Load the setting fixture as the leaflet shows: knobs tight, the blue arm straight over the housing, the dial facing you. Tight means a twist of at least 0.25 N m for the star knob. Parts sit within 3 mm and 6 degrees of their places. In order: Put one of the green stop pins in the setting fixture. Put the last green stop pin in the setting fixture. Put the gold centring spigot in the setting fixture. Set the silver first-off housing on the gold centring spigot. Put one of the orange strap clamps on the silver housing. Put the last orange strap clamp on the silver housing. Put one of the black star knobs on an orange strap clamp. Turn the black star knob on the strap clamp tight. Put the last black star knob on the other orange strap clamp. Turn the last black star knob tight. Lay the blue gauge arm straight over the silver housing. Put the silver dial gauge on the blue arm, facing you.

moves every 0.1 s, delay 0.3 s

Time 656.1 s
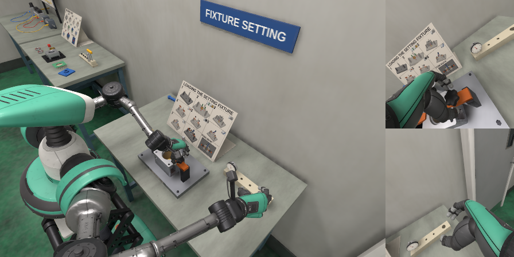C543 R549667356509565576599500488044t515517624i524576625m507577625r490540566l479539559e447619282 L484701416500600500439500421047t515484625i524423626m506422625r490460566l478461560e411643463

Lt500496500i500507500m500505500
Lt500496500i499501499m500505500
Lt500496499i499505498m500502499
Lt501483496i498511497m500507497r500500497l501499498
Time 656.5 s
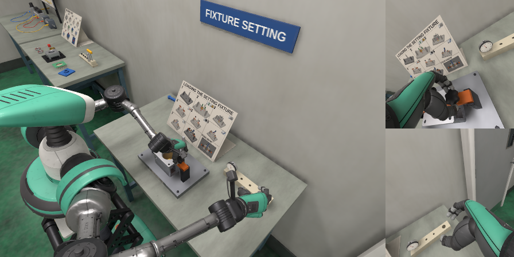C543 R549667356509565576599500488044t515517624i524576625m507577625r490540566l479539559e447620282 L484701417500600500446500416033t515478625i525431626m506429626r490460566l478461560e414646459

Lt502477493i498515496m499511496
Lt502475492i498516496m499512496r500500497l501499497
L499500500t503472491i498518495m499513495r500500497
Lt502479494i498515496m500511496r500500497l500500498
Lt502478493r500500497l500500498
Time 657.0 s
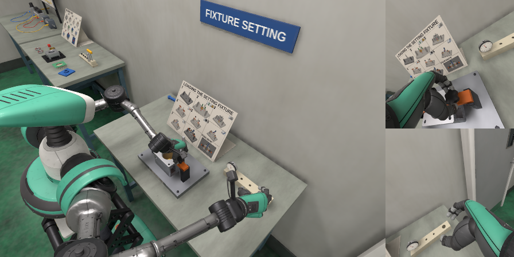C543 R549667356509565576599500488044t515517624i524576625m507577625r490540566l479539559e447620282 L484701416500600501446500416030t515476624i524431625m506430625r490460564l479460557e414646459

Lt502474492i497516496m500512496r500500497l500500498
Lt503471490i497518495m500514495r500499497l500499498
L499500500500508500500t503470489i497519494r500499497l500499498
L499500500500528500500l500499498e486506524
L499500500500546500500r500499498l500499498e477512536
